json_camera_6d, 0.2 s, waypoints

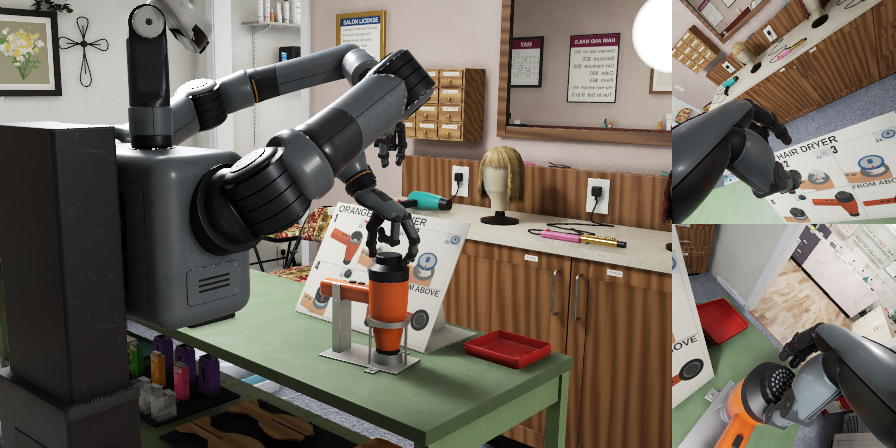R 110 58 1482, 0 98 19, 84 10 -53, 65, tips 17 6 124, 27 87 125, 6 88 125, -13 41 67. L 122 -145 1665, 0 98 18, -49 15 -86, 21, tips 17 -20 124, 26 -72 125, 6 -44 75, -13 -40 67. Base. Camera 1373, 0 -98 -18
{"right": {"position": [0.110, 0.058, 1.482], "rotation": [0.538, -0.154, 0.829, 0.843, 0.104, -0.528], "gripper": 0.065, "thumb": [0.017, 0.006, 0.124], "index": [0.027, 0.087, 0.125], "middle": [0.006, 0.088, 0.125], "ring": [-0.013, 0.041, 0.067]}, "left": {"position": [0.122, -0.145, 1.665], "rotation": [0.869, 0.089, -0.486, -0.494, 0.153, -0.856], "gripper": 0.021, "thumb": [0.017, -0.020, 0.124], "index": [0.026, -0.072, 0.125], "middle": [0.006, -0.044, 0.075], "ring": [-0.013, -0.040, 0.067]}, "base": [0.000, 0.000, 0.000]}

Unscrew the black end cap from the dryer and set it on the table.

{"right": {"position": [0.108, 0.060, 1.481], "rotation": [0.628, -0.134, 0.766, 0.778, 0.123, -0.616], "gripper": 0.058, "thumb": [0.017, 0.010, 0.124], "index": [0.027, 0.084, 0.125], "middle": [0.006, 0.083, 0.125], "ring": [-0.013, 0.040, 0.067]}, "left": {"position": [0.123, -0.144, 1.665], "rotation": [0.869, 0.089, -0.486, -0.494, 0.153, -0.856], "gripper": 0.022, "thumb": [0.017, -0.020, 0.124], "index": [0.026, -0.072, 0.125], "middle": [0.006, -0.043, 0.075], "ring": [-0.013, -0.040, 0.067]}, "base": [0.000, 0.000, 0.001]}
